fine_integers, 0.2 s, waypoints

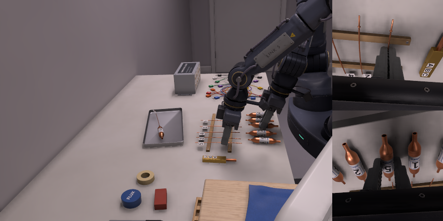R 322 91 27, 33 -9 -94, 25 97 0, 18. L 471 193 25, 22 -4 -97, 16 99 0, 1. Camera 576 1041 517, 8 -91 -40, -99 -5 -9
32247,9093,2683,3584,27735,-666,1758,47078,19251,2550,2364,29067,-269,75

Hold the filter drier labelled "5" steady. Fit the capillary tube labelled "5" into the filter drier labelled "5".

32884,8988,4528,3021,27880,-352,0,47415,19108,4365,1683,29016,-563,0
